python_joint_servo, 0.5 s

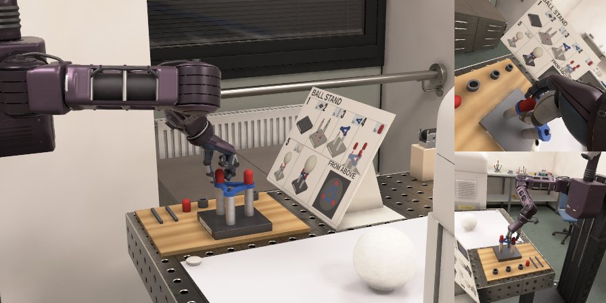R joints 90 23 -111 110 43 -67 93, 495 15 126, 0 0 -100, 98 18 0, 26, tips 11 21 105, 21 59 105, 6 59 105, -9 36 47, -18 35 43. Torso joints 694. Base. Camera 38 -1380 596, 31 91 -27, 94 -33 -3
arm.servo_j([1.565, 0.402, -1.929, 1.918, 0.744, -1.176, 1.615])
arm.gripper.move(0.026)
arm.move_thumb(0.011, 0.021, 0.105)
arm.move_index(0.021, 0.059, 0.105)
arm.move_middle(0.006, 0.059, 0.105)
arm.move_ring(-0.009, 0.036, 0.047)
arm.move_little(-0.018, 0.035, 0.043)
torso.move(0.694)
base.move(0.000, 0.000, 0.000)

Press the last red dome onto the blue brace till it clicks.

arm.servo_j([1.620, 0.394, -1.884, 1.953, 0.820, -1.214, 1.589])
arm.gripper.move(0.032)
arm.move_thumb(0.013, 0.017, 0.105)
arm.move_index(0.020, 0.061, 0.105)
arm.move_middle(0.006, 0.062, 0.105)
arm.move_ring(-0.009, 0.034, 0.054)
arm.move_little(-0.018, 0.034, 0.049)
